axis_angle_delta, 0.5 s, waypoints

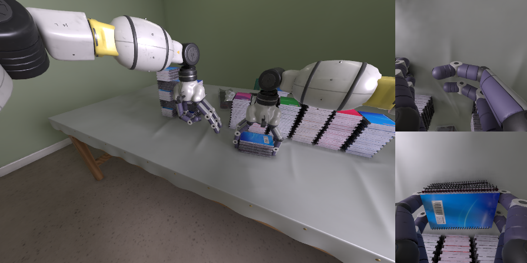R 789 -230 25, 0 0 -100, 22 98 0, 154, tips 29 -93 236, 29 86 235, -29 87 235, -29 -92 234. L 812 113 109, -1 -4 -100, 24 97 -4, 82, tips 29 -41 167, 29 -149 218, -29 -149 218, -29 -33 194. Camera 182 10 473, 84 9 -53, 11 -99 0

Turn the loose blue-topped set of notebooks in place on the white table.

right position: 0.0 0.0 0.3; rotation: 0.00 0.00 -1.00 1.0; gripper: 15.8; thumb: 0.0 -0.2 0.0; index: 0.0 0.3 0.0; middle: 0.0 0.3 0.0; ring: 0.0 -0.3 0.0
left position: 0.0 0.0 0.0; rotation: 0.15 -0.14 0.98 0.1; gripper: 8.3; thumb: 0.0 0.0 -0.2; index: 0.0 0.0 0.0; middle: 0.0 0.0 0.0; ring: 0.0 -0.2 -0.5
